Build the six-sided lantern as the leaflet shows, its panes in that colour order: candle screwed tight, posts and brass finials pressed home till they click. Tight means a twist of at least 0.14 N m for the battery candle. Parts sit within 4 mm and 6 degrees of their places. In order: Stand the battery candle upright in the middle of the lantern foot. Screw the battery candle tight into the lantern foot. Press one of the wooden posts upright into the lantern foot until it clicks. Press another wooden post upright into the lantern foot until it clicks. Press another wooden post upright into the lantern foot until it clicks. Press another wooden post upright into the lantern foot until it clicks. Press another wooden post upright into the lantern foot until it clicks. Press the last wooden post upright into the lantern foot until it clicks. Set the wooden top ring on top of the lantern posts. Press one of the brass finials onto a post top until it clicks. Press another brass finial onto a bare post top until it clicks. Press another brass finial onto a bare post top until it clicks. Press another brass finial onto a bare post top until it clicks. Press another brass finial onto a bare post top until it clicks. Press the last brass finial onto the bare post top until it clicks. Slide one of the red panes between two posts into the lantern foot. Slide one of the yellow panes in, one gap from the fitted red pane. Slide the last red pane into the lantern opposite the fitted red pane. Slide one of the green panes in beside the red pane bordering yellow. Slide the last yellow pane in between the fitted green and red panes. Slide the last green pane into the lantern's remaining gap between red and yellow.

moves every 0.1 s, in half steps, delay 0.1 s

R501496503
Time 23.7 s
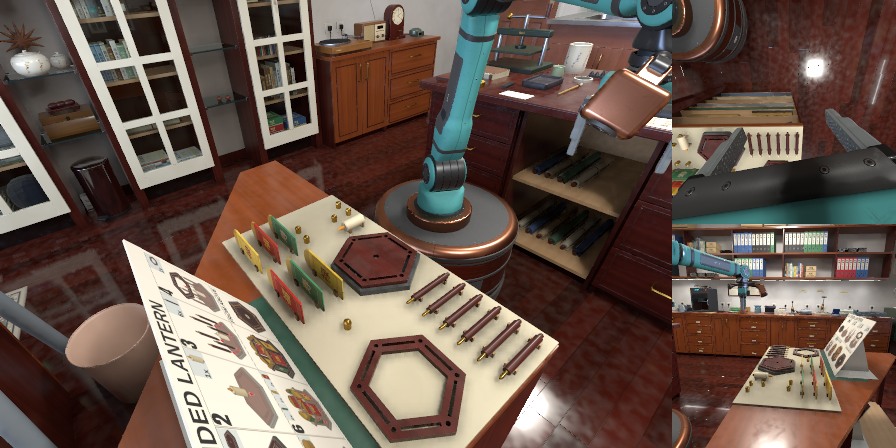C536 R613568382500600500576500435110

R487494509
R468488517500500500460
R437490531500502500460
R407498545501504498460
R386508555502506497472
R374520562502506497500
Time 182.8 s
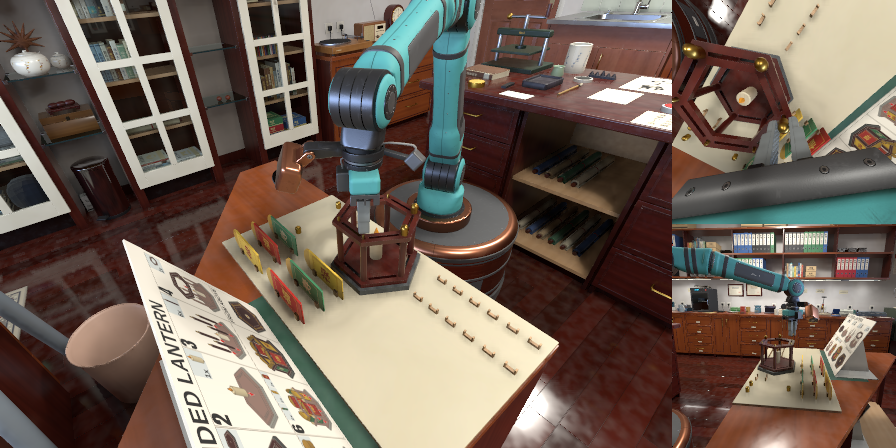C536 R509595379500600500500500400015

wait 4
R500498504
hold
hold
hold
R499496502
hold
hold
R501498503
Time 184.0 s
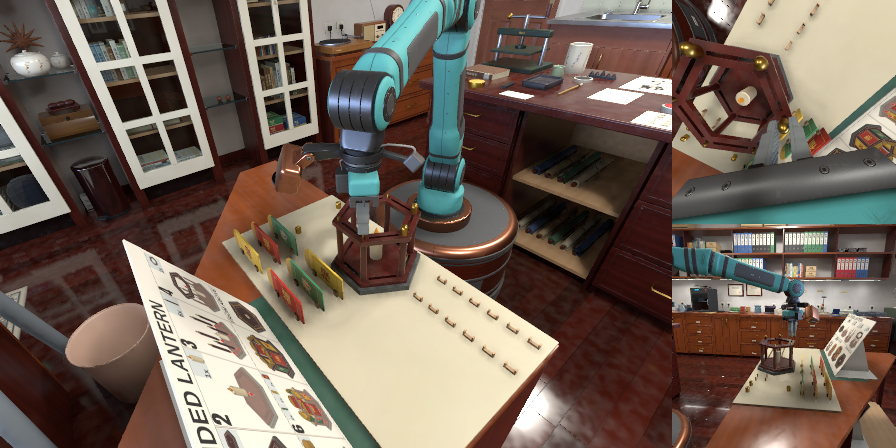C536 R509596380500600500500500400015

R501500503
R501504503
R499508502
R499510502
R501512503
R501510503
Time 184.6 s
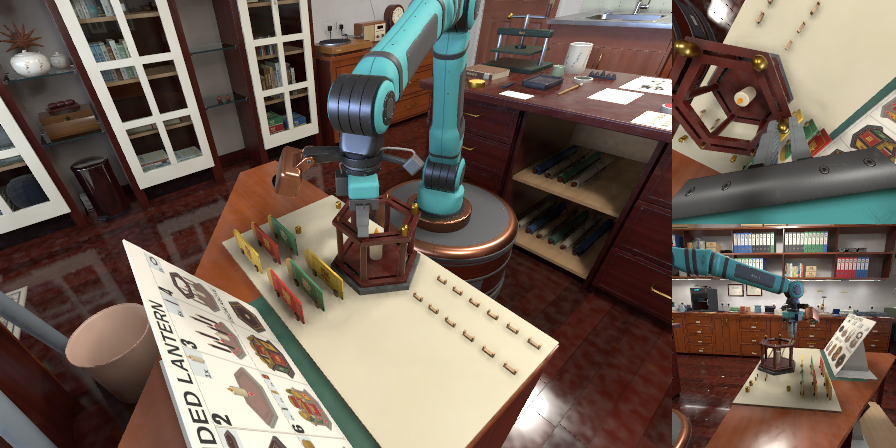C536 R509597379500600500500500400015

R501508503
R501504503
hold
hold
hold
R499502502
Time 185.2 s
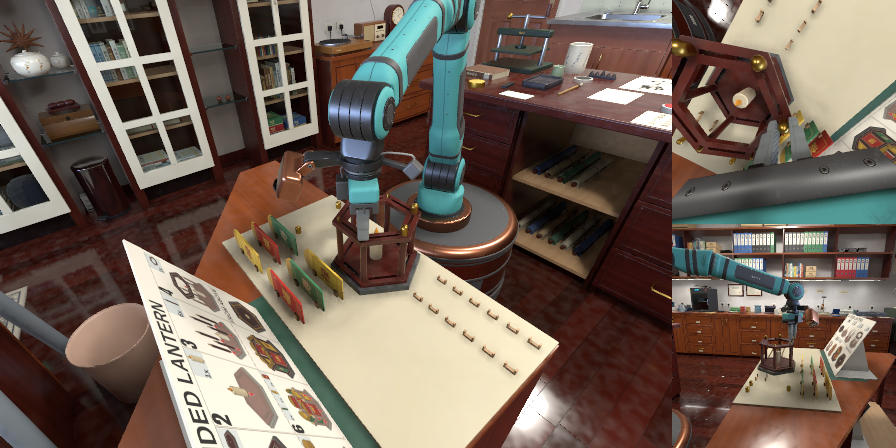C536 R509599380500600500500500400015

R499506502
R499512502
R501512503
R501514503
hold
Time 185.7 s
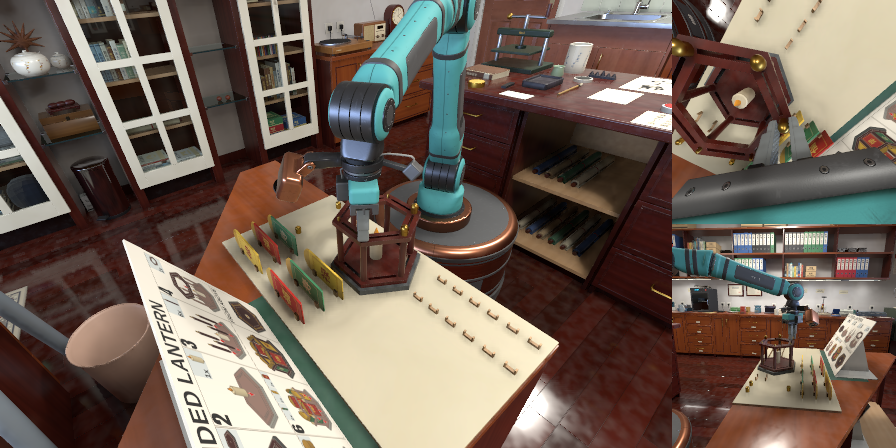C536 R509600380500600500500500400015

R499508502
R499498502
R499494502
R499492502
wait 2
R499492502500500500517
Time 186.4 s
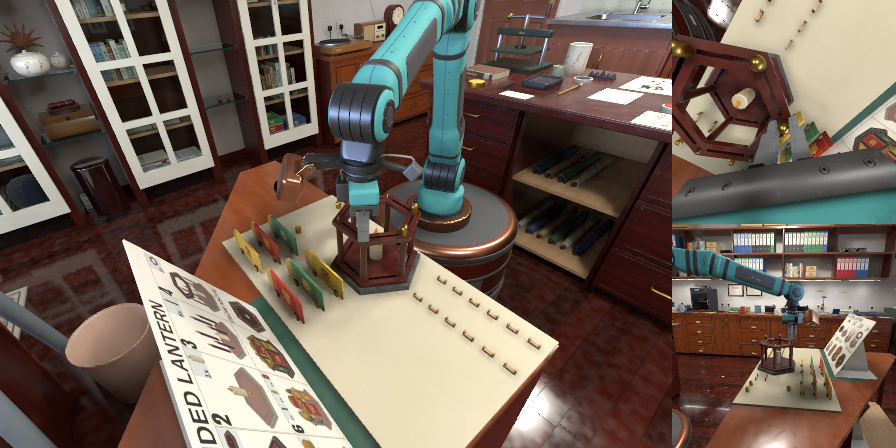C536 R509600380500600500500500400015

hold
hold
R501496503
R501494503
R501476503
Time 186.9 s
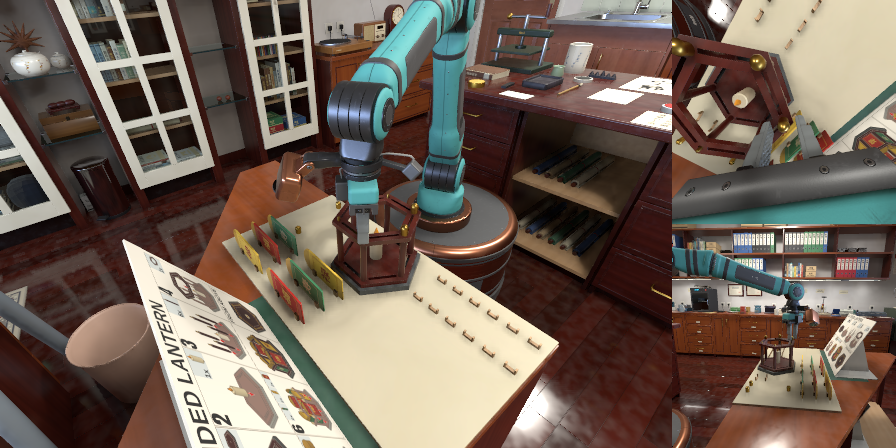C536 R509600379500600500500500400032

R500456507
R498440529
R495436559
R490448596
R488466626
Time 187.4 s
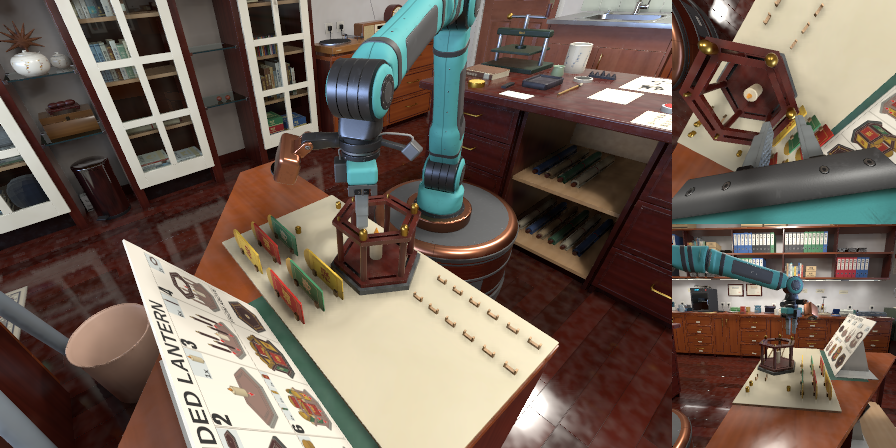C536 R508591384500600500500500400032

R485486645
R485502652
R487516653
R486528651
R487540646
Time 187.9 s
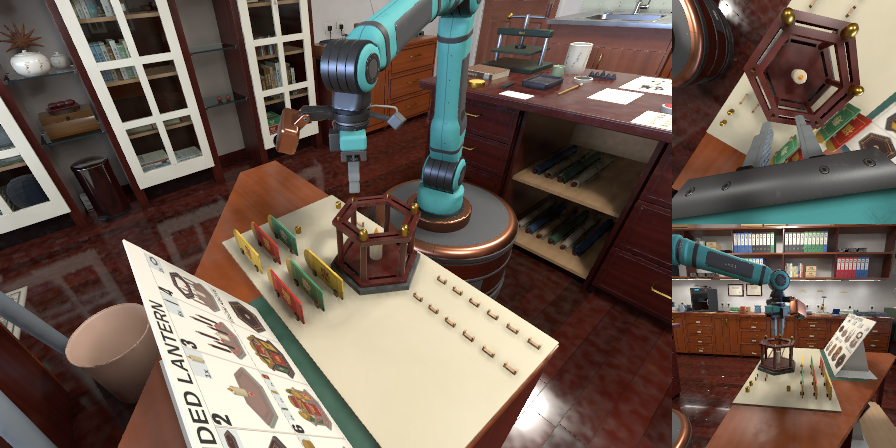C536 R506589409501600500500500400032

R488550644
R488564637
R490576629
R491594613
R492606597
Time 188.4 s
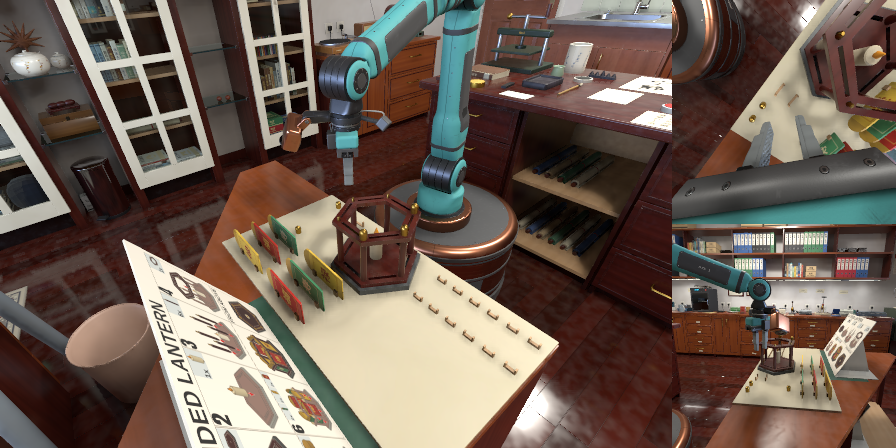C536 R503602438501600500500500400032

R495610571
R497604546
R499582523
R501558510
R502532504
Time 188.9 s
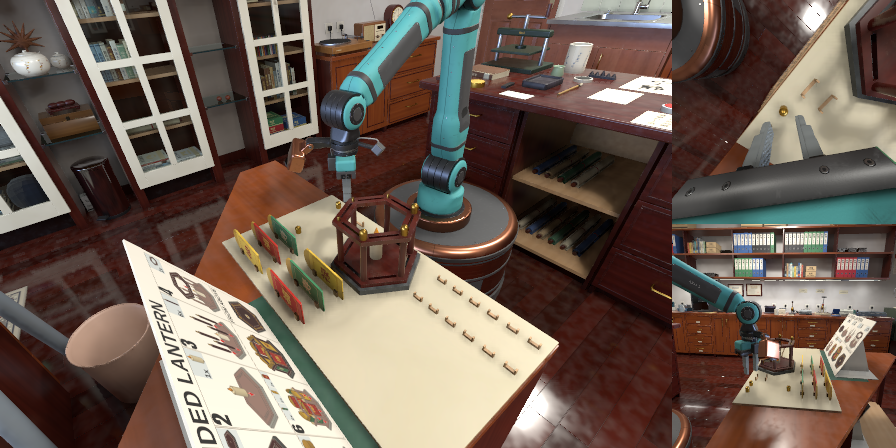C536 R502622450501600500500500400032

hold
R502504501
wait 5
R503498499
hold
hold
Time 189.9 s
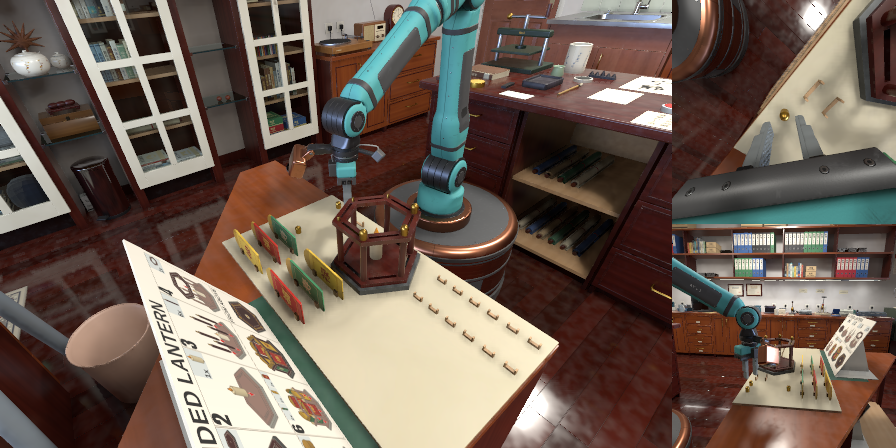C536 R502625450500600500500500400032

hold
hold
R502518501
R502534501
R502544501
R500536500
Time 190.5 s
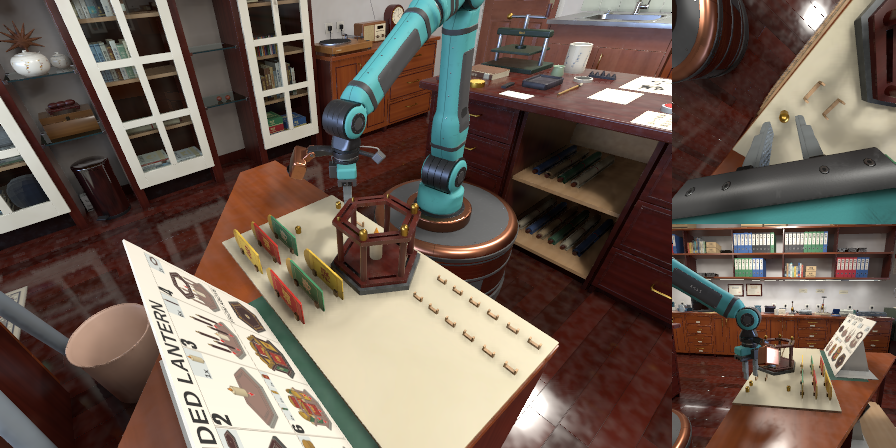C536 R502626450500600500500500400032

R500526500
R502520501
hold
R502506501
hold
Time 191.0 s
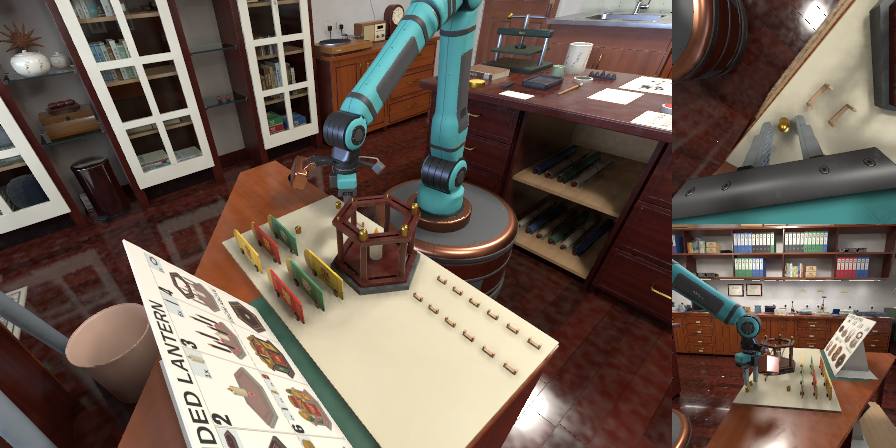C536 R502633450500600500500500400032

R502498501499500502468
hold
R502498501
R502498501500500500500
hold
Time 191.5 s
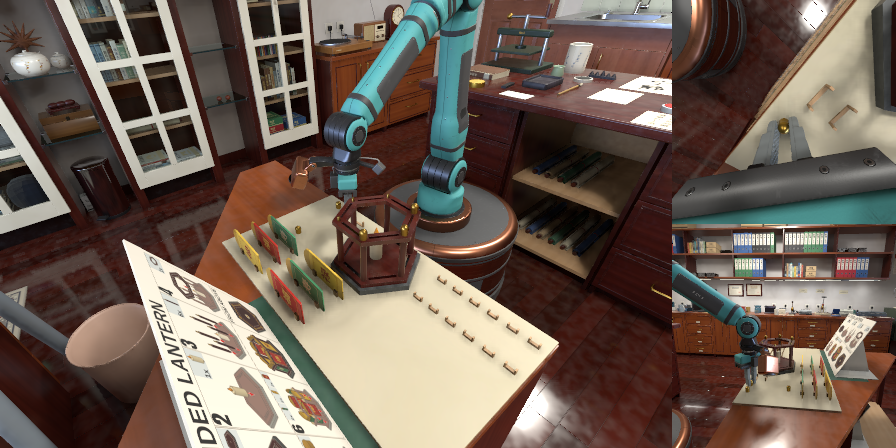C536 R502633450500600500500500400015

hold
R500478500
R501456498
R504424493
R513402484
R524386470
R535382453
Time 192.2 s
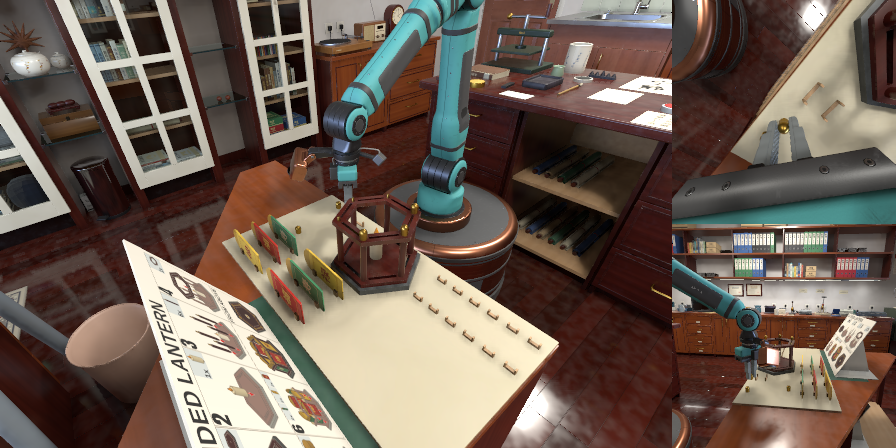C536 R503625449500600500500500400015

R545386438
R553392425
R560402415
R564410408
R567424403
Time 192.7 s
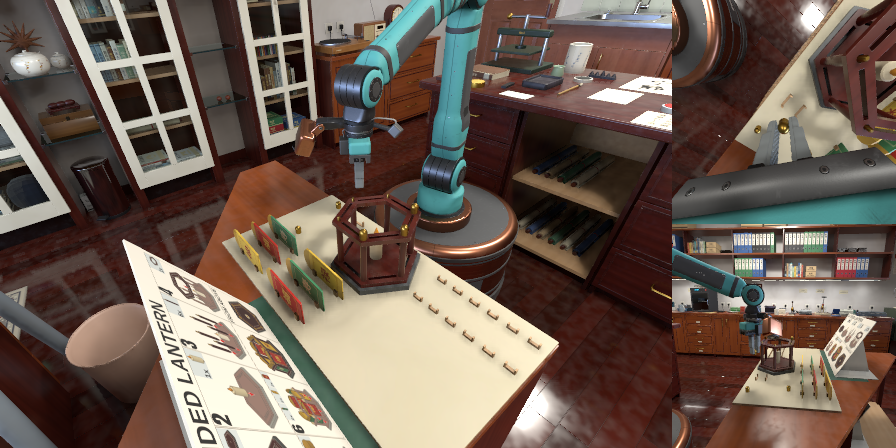C536 R510605439499600500500500400015

R569436404
R563462414
R550488430
R534510455
R517520478
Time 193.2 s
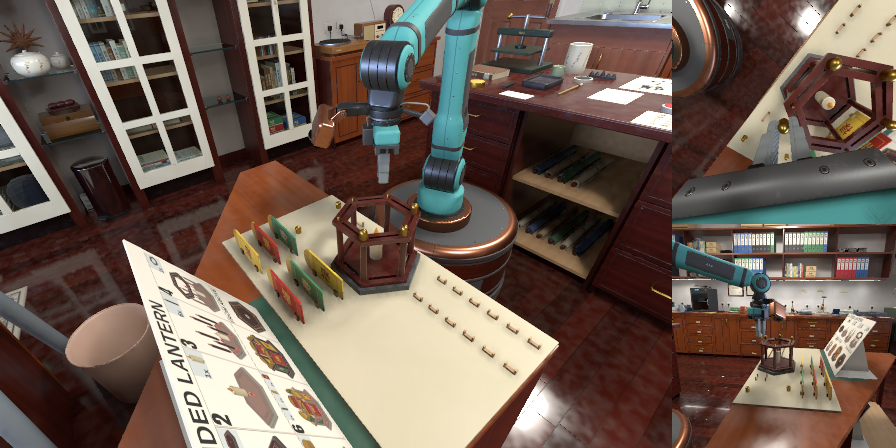C536 R523592419499600500500500400015

R506516494
R502510501
hold
hold
hold
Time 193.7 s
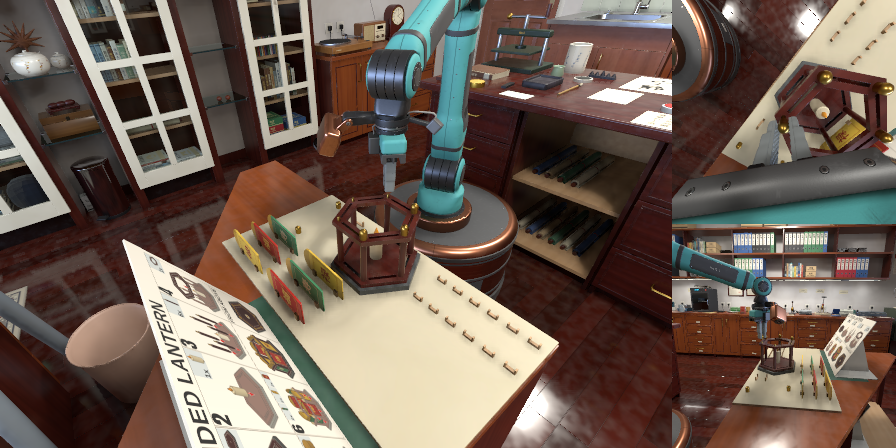C536 R525595416500600500500500400015

hold
R500500500
R499504502
R499506502
R501510503
R502510501
R502510501
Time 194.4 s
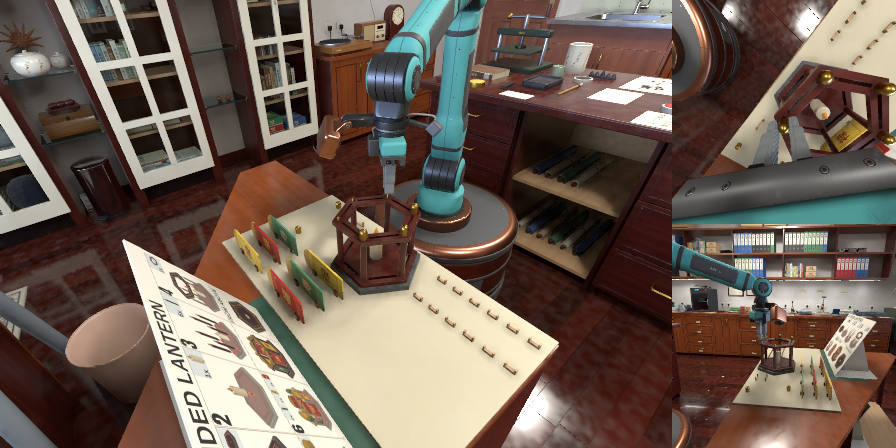C536 R525596416500600500500500400015

R502510501
R501508503
hold
hold
hold
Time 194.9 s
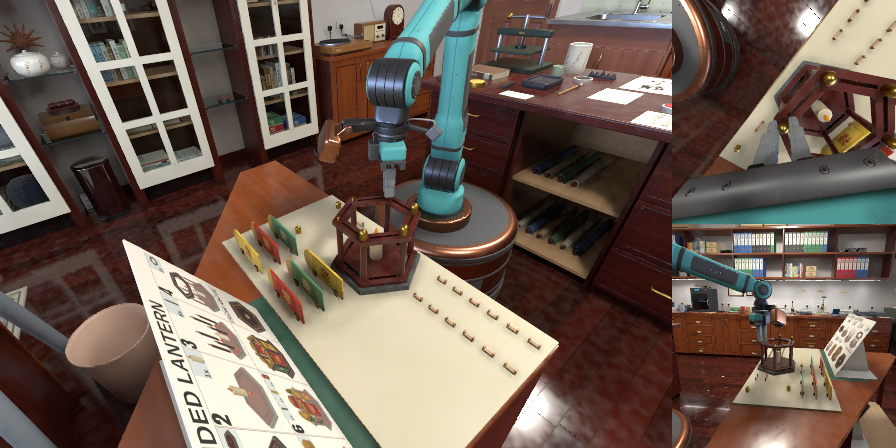C536 R525599416500600500500500400015

hold
R500504500
R500508500
R502512501
R501512503
R501514503
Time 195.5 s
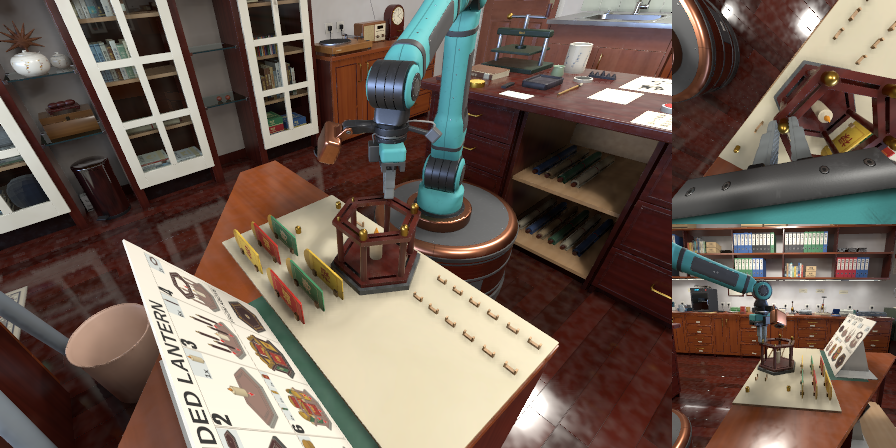C536 R525600416500600500500500400015

hold
R502508501
R502500501
R502496501
R502494501
R502492501
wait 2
R502492501500500500517
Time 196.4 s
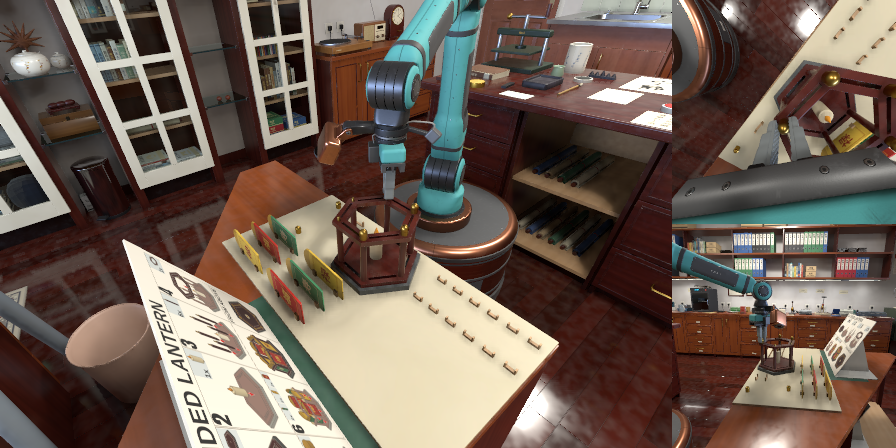C536 R525600416500600500500500400015

hold
hold
hold
R499496502
R499478502
R495460504
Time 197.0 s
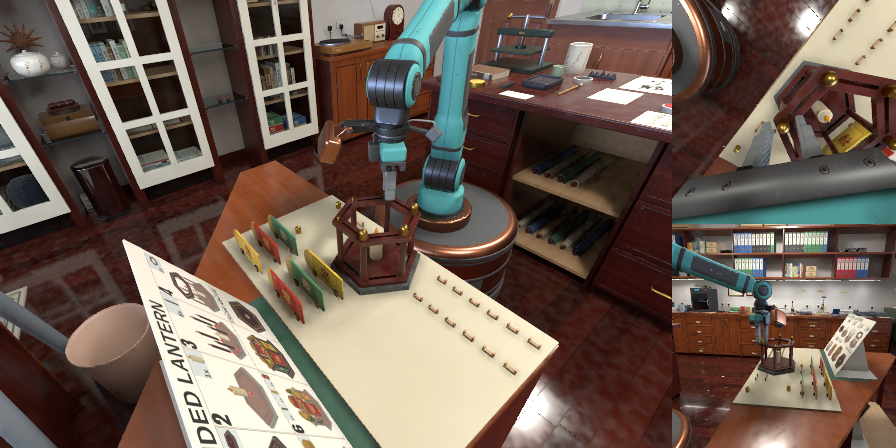C536 R525599416500600500500500400032

R473452509
R443458518
R407478526
R382496531
R367512536
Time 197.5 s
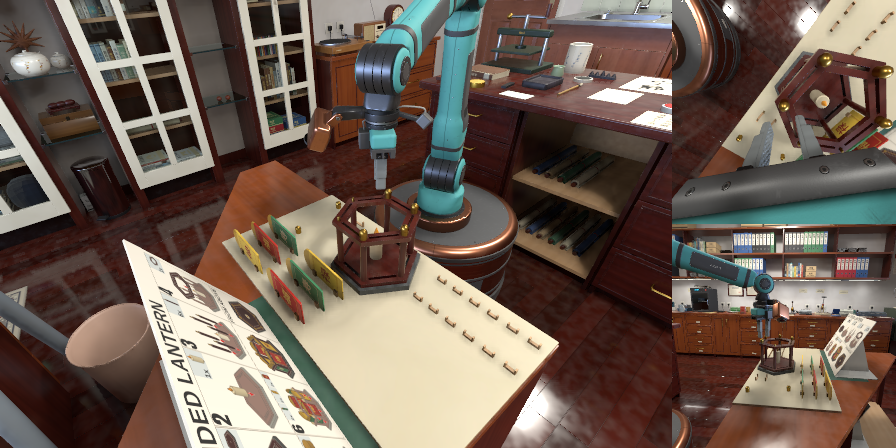C536 R518593418500600500500500400032

R364524538
R364534538
R366546537
R372558536
R377570532
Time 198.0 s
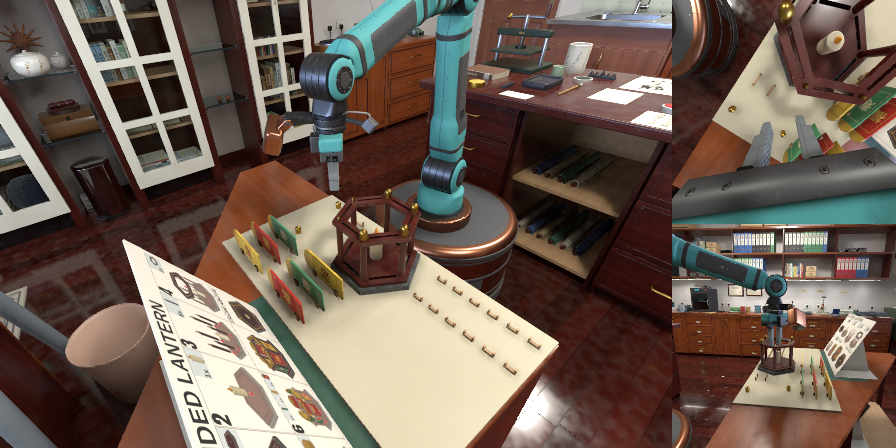C536 R492597425501600500500500400032

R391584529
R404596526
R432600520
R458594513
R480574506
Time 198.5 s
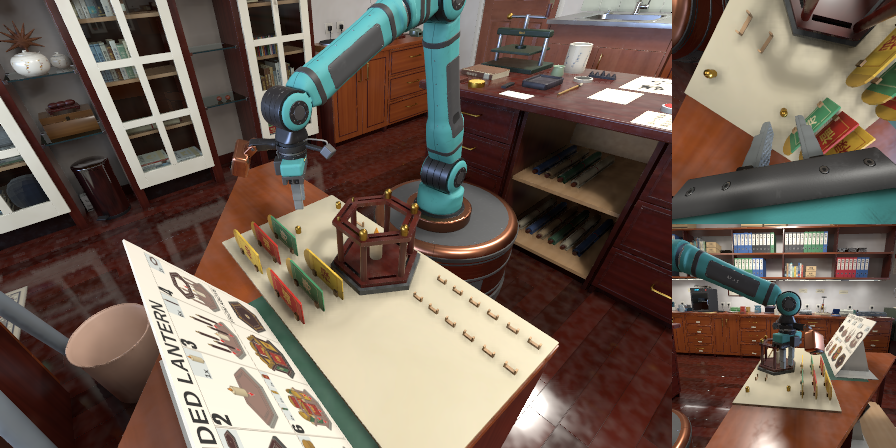C536 R471614430501600500500500400032

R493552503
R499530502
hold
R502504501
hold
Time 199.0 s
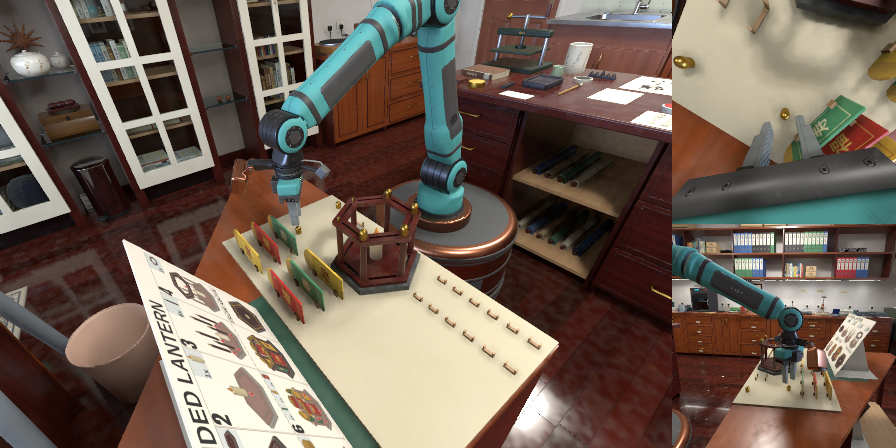C536 R468625431500600500500500400032

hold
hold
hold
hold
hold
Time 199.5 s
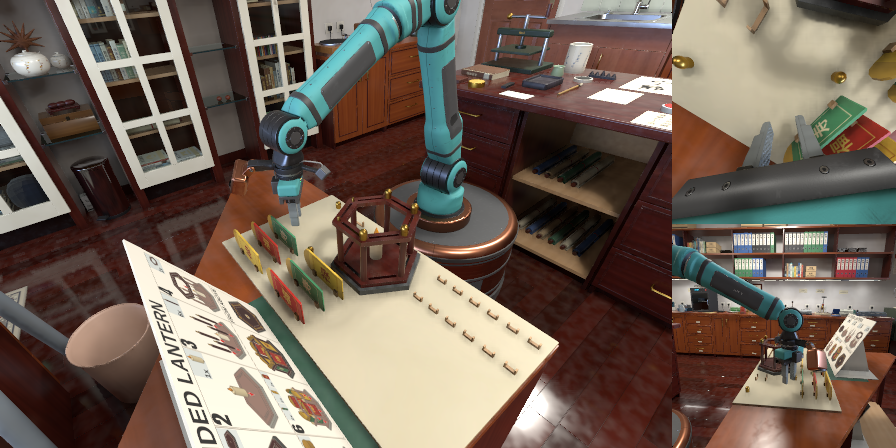C536 R468625431500600500500500400032

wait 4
R505482496500494500500
R508468488500484500500
R515460474500472500500
R519462460500460500500
R523472450500454500500
R526480445500450500500
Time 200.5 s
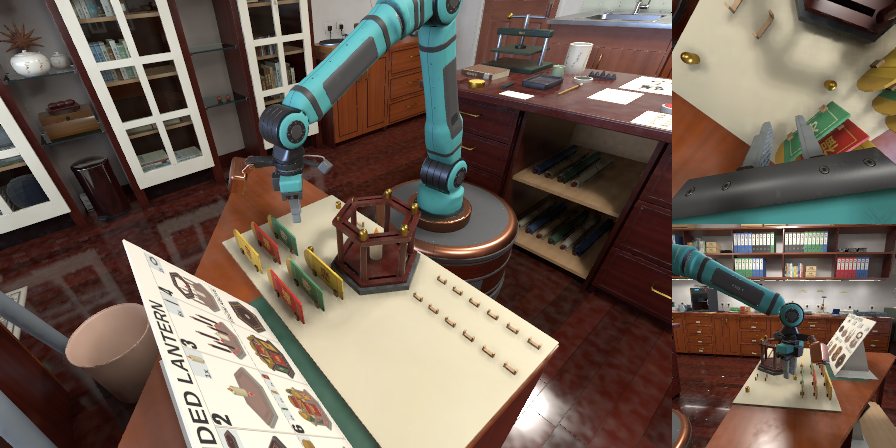C536 R470620428500600500512500401032

R528486442500450500500
R529492440498450499500
R528500442498450499500
R527508444498450499500
R524518451500456500500
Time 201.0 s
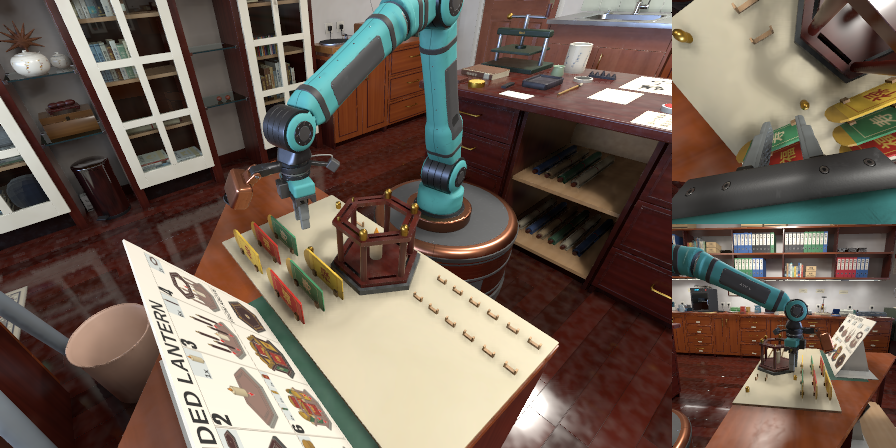C536 R475618416500600500544500410032

R521526461500464500500
R514532475500476500500
R508532488
R502522497
R502512501
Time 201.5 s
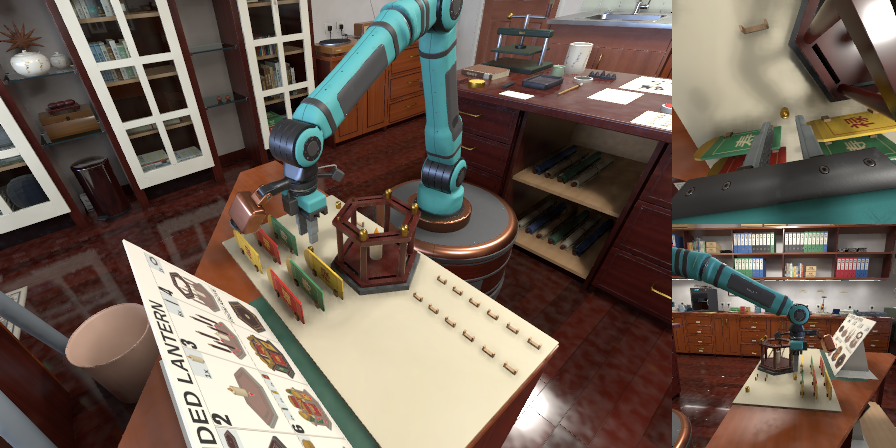C536 R478623409500600501564501423032

hold
hold
hold
R502516501
R502534501
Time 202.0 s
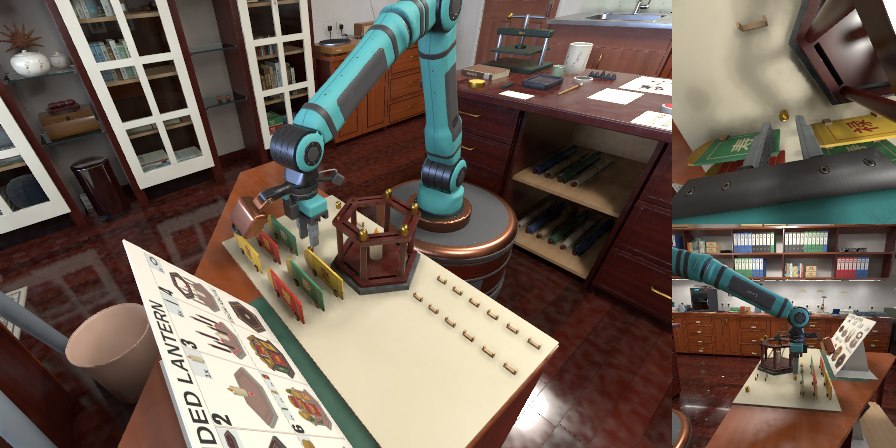C536 R478625409500600501564500423032

R502542501
R500536500
R502526501
R502520501
hold
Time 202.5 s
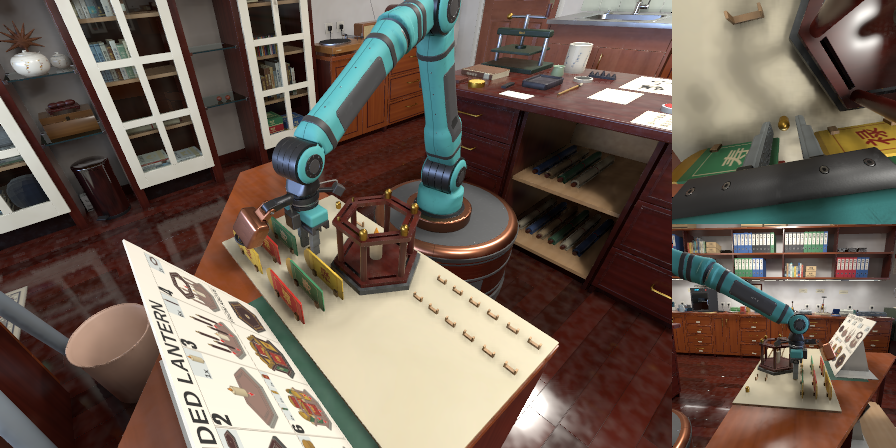C536 R478632409500600500564500423032

hold
hold
R499498502499500502468
hold
hold
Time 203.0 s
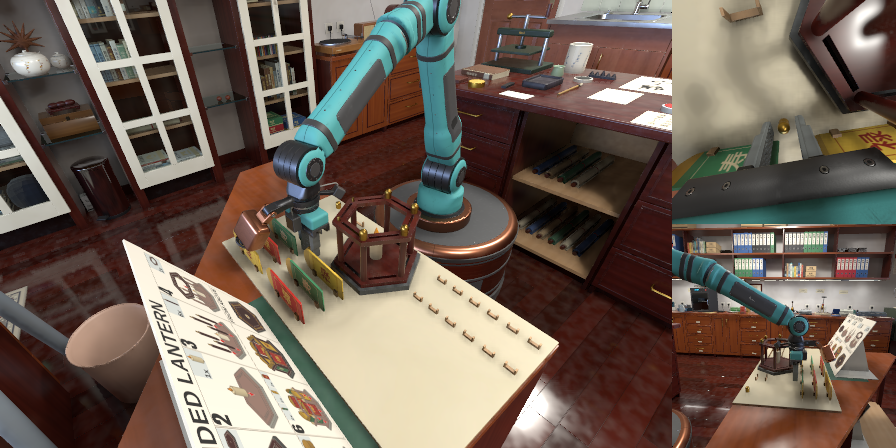C536 R478633409500600500564500423020

R502498501
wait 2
R502476501
R502452501
R504416498
R509390497
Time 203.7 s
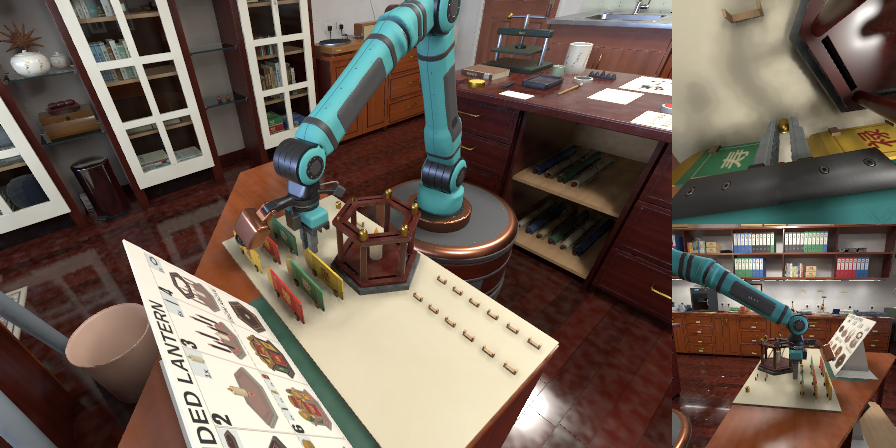C536 R478632409500600500564500423015

R519370489
R528360482
R539360473
R551364466
R566376457
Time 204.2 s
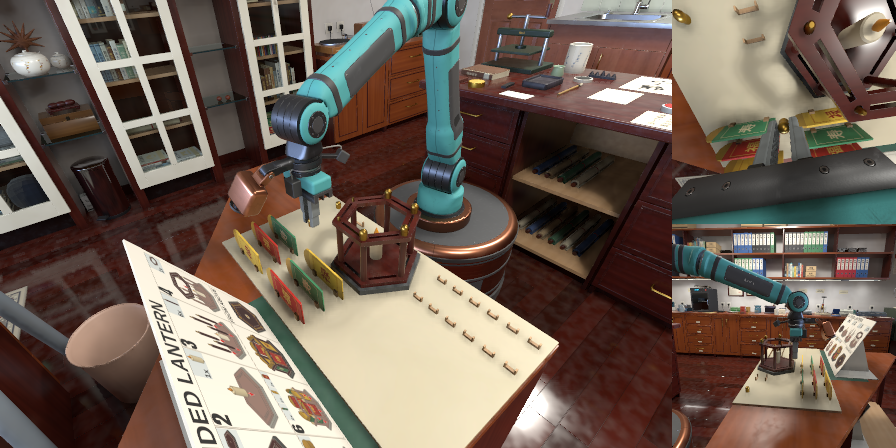C536 R482608406499600500564500423015

R576394449
R572440451
R561490461
R540524476
R519534489
